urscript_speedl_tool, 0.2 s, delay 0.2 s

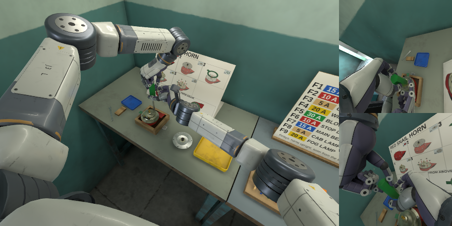R -73 481 554, -88 31 35, 37 0 93, 23, tips 15 20 125, 15 73 126, 6 44 74, -10 40 66, -21 39 60. L -78 439 554, 0 100 0, 99 0 14, 11, tips 16 -28 124, 15 -64 125, 7 -45 63, -10 -43 56, -22 -42 50. Base. Head 24 48. Camera 646, 0 74 67, 100 0 0

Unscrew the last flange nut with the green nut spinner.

speedl(in_tool([0.000, 0.000, 0.000, 0.00, 0.00, 0.00]), a=5) # right
rq_move(217) # right
set_thumb([0.000, 0.031, 0.000]) # right
set_index([0.000, -0.034, 0.000]) # right
set_middle([0.000, 0.000, 0.000]) # right
set_ring([0.000, 0.000, 0.000]) # right
set_little([0.000, 0.000, 0.000]) # right
speedl(in_tool([0.000, 0.000, 0.000, 0.00, 0.00, 0.00]), a=5) # left
rq_move(255) # left
set_thumb([-0.006, 0.036, 0.012]) # left
set_index([-0.006, -0.029, 0.010]) # left
set_middle([0.000, 0.000, 0.000]) # left
set_ring([0.000, 0.000, 0.000]) # left
set_little([0.000, 0.000, 0.000]) # left
set_base([0.000, 0.000, 0.00])
set_head([0.00, 0.00])
